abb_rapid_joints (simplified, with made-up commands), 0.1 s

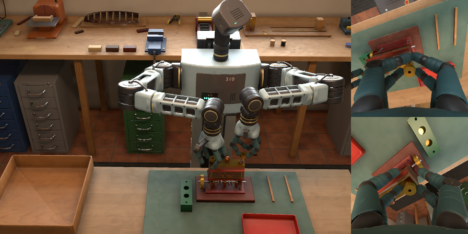R joints 104 27 -93 102 -77 91 21, 429 -49 1038, 1 0 -100, -59 -81 -1, 31, tips 19 -26 130, 19 22 130, -19 21 131, -19 -22 131. L joints 110 34 -94 111 -72 91 150, 397 76 1062, 0 0 -100, 29 96 0, 0, tips 19 10 125, 19 -2 121, -19 -17 130, -19 17 130. Torso joints 697. Base. Camera 1526 -147 2026, -81 -2 -59, -2 100 0
T_ROB_R: MoveAbsJ [104.4,27.2,-92.7,102.4,-77.1,90.8,21.1], v10, fine, tool0;
T_ROB_R: g_MoveTo 31.4;
T_ROB_R: Set_thumb [18.6,-25.6,130.3];
T_ROB_R: Set_index [18.6,22.0,129.7];
T_ROB_R: Set_middle [-18.6,21.5,130.8];
T_ROB_R: Set_ring [-18.6,-21.5,130.6];
T_ROB_L: MoveAbsJ [110.3,34.1,-93.6,111.3,-71.7,91.1,150.1], v10, fine, tool0;
T_ROB_L: g_MoveTo 0.0;
T_ROB_L: Set_thumb [18.6,9.8,125.1];
T_ROB_L: Set_index [18.6,-2.2,120.7];
T_ROB_L: Set_middle [-18.6,-17.3,130.0];
T_ROB_L: Set_ring [-18.6,17.5,130.3];
Set_torso [697.2];
Set_base [0.0,0.0,0.0];

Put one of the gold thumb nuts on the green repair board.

T_ROB_R: MoveAbsJ [107.3,28.7,-95.7,104.9,-74.6,88.7,56.4], v150, fine, tool0;
T_ROB_R: g_MoveTo 38.2;
T_ROB_R: Set_thumb [18.6,-27.5,130.7];
T_ROB_R: Set_index [18.6,27.0,130.7];
T_ROB_R: Set_middle [-18.6,24.5,130.8];
T_ROB_R: Set_ring [-18.6,-25.3,130.3];
T_ROB_L: MoveAbsJ [109.6,37.7,-92.4,111.1,-72.2,93.2,134.4], v150, fine, tool0;
T_ROB_L: g_MoveTo 24.3;
T_ROB_L: Set_thumb [18.6,23.8,131.1];
T_ROB_L: Set_index [18.6,-22.2,128.7];
T_ROB_L: Set_middle [-18.6,-14.3,129.1];
T_ROB_L: Set_ring [-18.6,14.4,129.4];
Set_base [-0.1,-0.2,0.0];
